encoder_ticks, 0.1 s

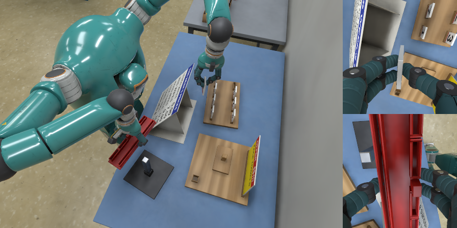R joints 116 89 -88 138 -67 82 73, 292 -232 234, -1 0 -100, -100 5 1, 44, tips 0 -30 145, 12 31 146, -12 31 146. L joints 140 51 -112 97 -44 75 82, 423 83 301, -6 -3 -100, 89 44 -7, 0, tips 0 9 145, 12 -7 147, -12 -8 146. Torso joints 477. Base. Camera 582 -469 959, -26 46 -85, 87 48 0
3369,3066,1045,3623,1289,2980,2878,44,0,-30,145,12,31,146,-12,31,146,3636,2632,768,3146,1543,2905,2985,0,0,9,145,12,-7,147,-12,-8,146,477,0,0,2048

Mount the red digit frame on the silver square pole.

3364,3064,1044,3607,1285,2983,2865,29,0,1,132,12,4,138,-12,4,138,3636,2631,768,3145,1543,2905,2985,0,0,-21,126,12,19,132,-12,16,133,477,0,0,2048
